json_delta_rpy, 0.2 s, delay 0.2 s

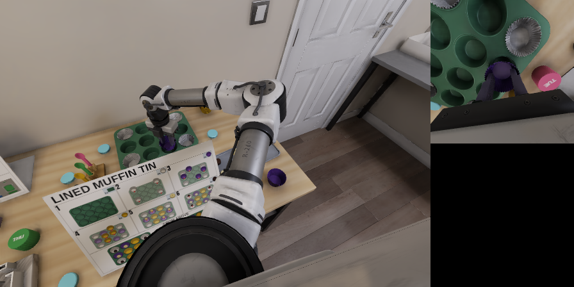R 757 39 69, 0 0 -100, -58 -81 0, 34. Base. Head -16 52. Camera 242 -21 669, 59 -17 -79, -28 -96 0

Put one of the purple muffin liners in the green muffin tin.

{"arm": {"position": {"x": 0.0, "y": 0.2, "z": -9.6}, "grip": 0.33}}
